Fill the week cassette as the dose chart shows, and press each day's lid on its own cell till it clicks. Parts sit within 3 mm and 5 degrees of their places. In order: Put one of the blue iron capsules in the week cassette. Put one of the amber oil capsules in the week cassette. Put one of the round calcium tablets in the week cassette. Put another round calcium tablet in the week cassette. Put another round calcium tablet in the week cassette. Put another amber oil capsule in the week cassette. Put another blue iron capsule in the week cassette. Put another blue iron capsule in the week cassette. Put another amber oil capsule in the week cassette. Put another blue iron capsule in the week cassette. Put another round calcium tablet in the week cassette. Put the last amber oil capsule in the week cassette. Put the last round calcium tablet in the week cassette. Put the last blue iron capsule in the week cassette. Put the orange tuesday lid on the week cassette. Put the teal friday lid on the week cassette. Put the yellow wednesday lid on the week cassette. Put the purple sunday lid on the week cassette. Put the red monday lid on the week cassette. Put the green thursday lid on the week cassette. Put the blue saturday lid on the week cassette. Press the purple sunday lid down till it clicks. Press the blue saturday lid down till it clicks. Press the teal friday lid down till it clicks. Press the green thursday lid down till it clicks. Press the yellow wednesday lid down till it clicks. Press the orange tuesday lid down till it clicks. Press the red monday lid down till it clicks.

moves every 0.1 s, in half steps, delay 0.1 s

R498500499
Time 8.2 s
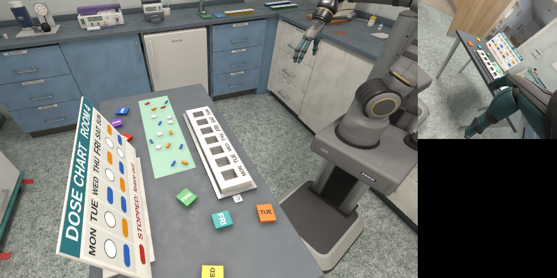C542 R586581450500600500421500438081t513490603i518589604m503590605e656538410

B504498495
B513494482
B525487465
B536481448
B544476437
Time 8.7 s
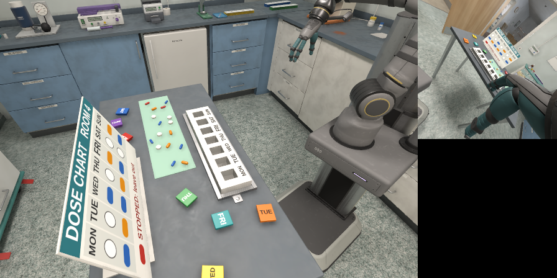C542 R582581452500600500417500444081t513490603i518589604m503590605e650538408

B548474431
B548474431
B544476437
B536481448
B525487463
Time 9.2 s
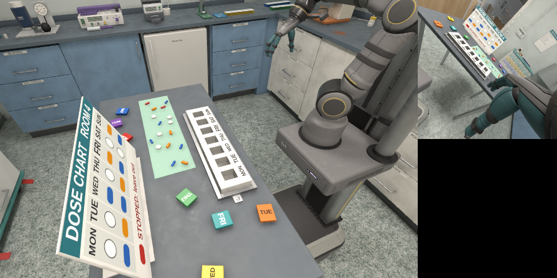C542 R565581463500600500407500464081t513490603i518589604m503590605e622538404

B512494481
hold
hold
hold
hold
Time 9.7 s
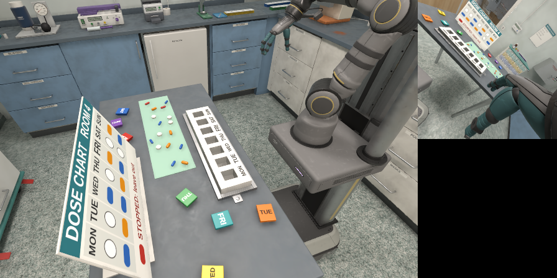C542 R563581466500600500405500469081t513490603i518589604m503590605e614538404

hold
Rm500497500
Ri498500500m500480498
Ri496500500m501457483
Ri495500500m502453463
Rm501469463
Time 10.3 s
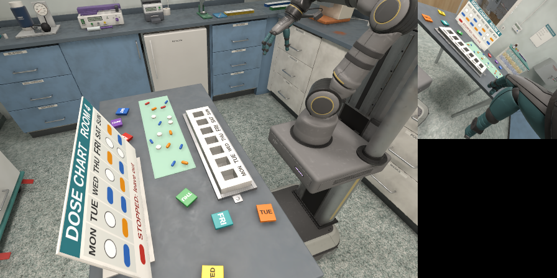C542 R563581466500600500405500469077t513490603i516589604m504568602e614538404

Rm501488476
hold
Rm500499495
R496500499t500501501i500498501
R471508499500502500500t500507501i500493500
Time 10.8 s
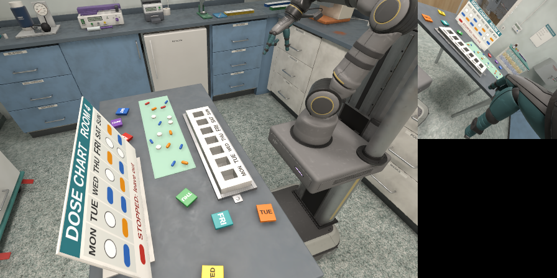C542 R563581466500600500405500469060t513490603i513587604m505537565e614538404

R438520498500504500500t500510499i500488493
R403532495500510500500t500512494i500488489
R381540495500514500500i500490487
R370544494500518500500i501491492
R365546493500520500500t497499492i501490496
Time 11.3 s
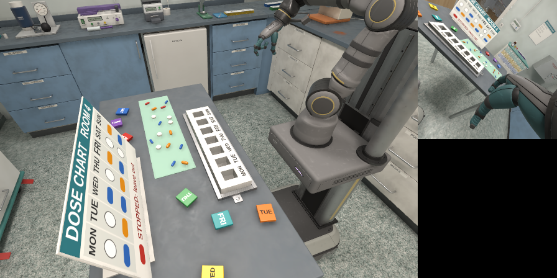C542 R551585466500600500404500473036t516506603i513571595m505537563e611537407

R364548492500522500500i501491499
R365550493502522501500t499500488i501495500
R365550493502524501500t499506492i500497500
R365550493502524501500t501511495
R364550492502526501500t501510497
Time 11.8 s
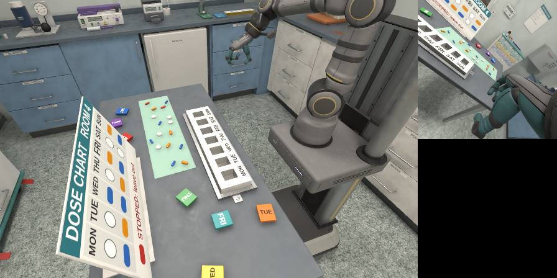C542 R524595464501600500401501487028t513508593i514560592m505537563e599534412

R364550492500524503500t500503499i500496499m500500499
R364550492500526503500t499496500i500499500
R365550493500524503500t500502500i500501500
R365550493502524501500
R366550492502524501500i500501500m500500501
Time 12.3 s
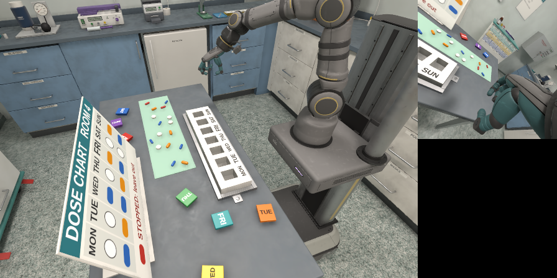C542 R497605463501600500400501504021t513514591i514558591m505537562e581535417

R365550491502524501500t500503499i500496499m501500500
R365550491500524503500t500499500i500500501
R366550492500522503500t501500500i500501500
R366550492500520503500
R378546493502518501500t500501500m499500500
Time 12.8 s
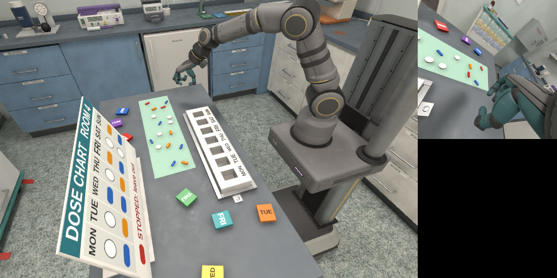C542 R471615461501600500402501520017t514518591i514559592m506537562e559544418

R394542494502516501500
R427532495
R460526498
hold
hold
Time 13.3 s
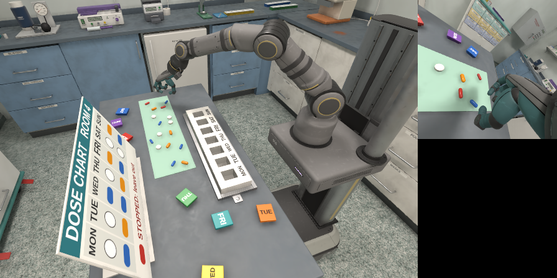C542 R452623460501600500404501529017t514519591i514560591m505537562e544556418

R500502500
hold
hold
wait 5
R499522502t500501500i500499500
R497542500t501505500i501495500
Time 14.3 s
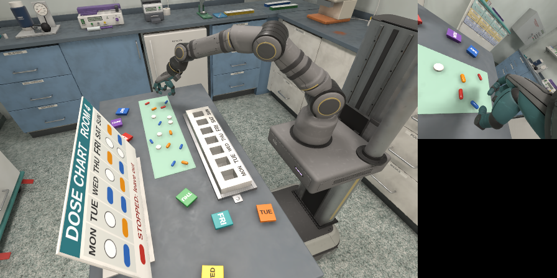C542 R452624460500600500404500529017t514519591i514560591m505537562e543557418

R496554502
R496550502499502502500i500495500
R499538502i500495500
R499524502t500501500i500495500
R500512500500500500500t500502500i501495500
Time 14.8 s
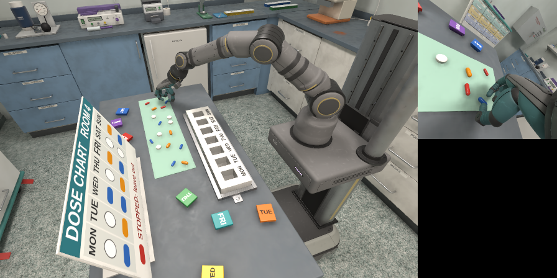C542 R451633460500600500405500530009t515524591i515554591m505537562e541560419

Rt500503500i501495500
Rt500503500i501495500
Rt500503500i500495500
Rt500503500i500495500
Rt500504500i500495500
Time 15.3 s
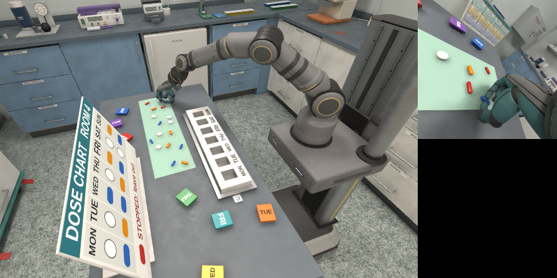C542 R451634460500600500405500530002t515527591i516547592m505537562e541560420

R500494500t500500499i500499499
R501482496t501503498i501497498m500500499
R508456486500504500500t501505496i501495496m500500497
R517428468500508500500
R534418438500516500500t500506497i501494497m500500497
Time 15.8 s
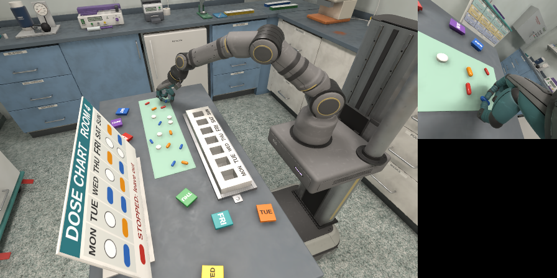C542 R451632460500600500405500530000t515528590i516545591m505537561e542559419

R550424411500522500500t500506498m500500497
R564440391500528500500
R574454384500532500500m500500497
R584468383500534500500
R594482390498534499500
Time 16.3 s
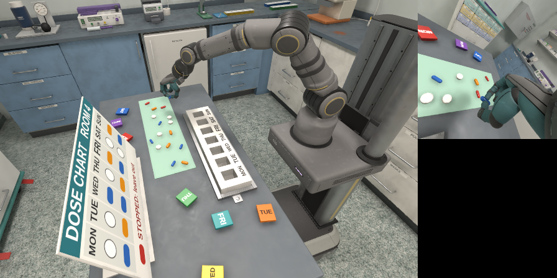C542 R461618443499600500410499544000t514529590i516545591m505537556e554547403

R608504412498534499500m500500498
R617526438498532499500e590478438
R609546467501526498500e570490449
R590554487501522498500m500501499
R559548500
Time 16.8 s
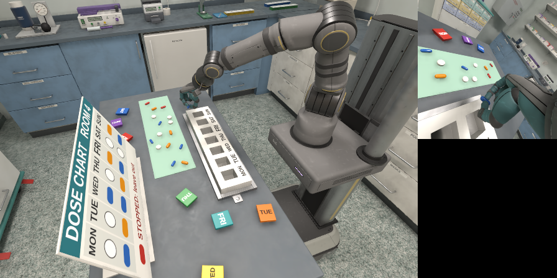C542 R482619427499600499422500563000t514529590i516545591m505537554e572541389

R529534503
R510520502
hold
hold
hold
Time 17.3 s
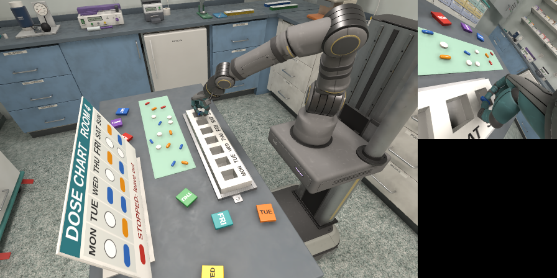C542 R489626426500600500426500567000t514529590i516545591m505538553e575541386

hold
R499498502t501503499i501497499
R499496502t501500500i500499500
Rt500499500i500501500
R500498500t500498500i500502500
Rt500498499i500502499
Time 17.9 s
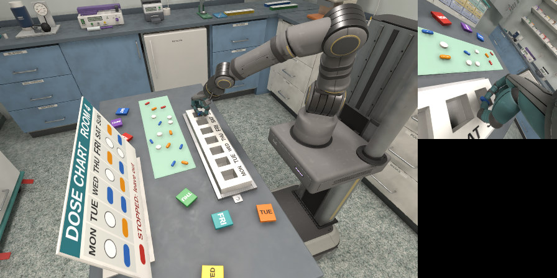C542 R490626427500600500426500567002t515528590i516546592m505538553e575541386

Rt500497500i500503500
R499494502t499492501i498510499m500499503
R496486502t499490502i498513500m500499506
R479466509t499494501m500499506
R456448518500502500500t500498499m500500505
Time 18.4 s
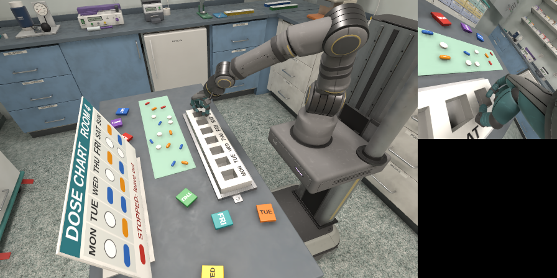C542 R490625427500600500426500567013t514520591i515555591m505537556e575541386

R427440531500504500500t500500499m500500504
R404446540500506500500
R387464546500506500500m500500502
R379482550500506500500
R378502551499506502500
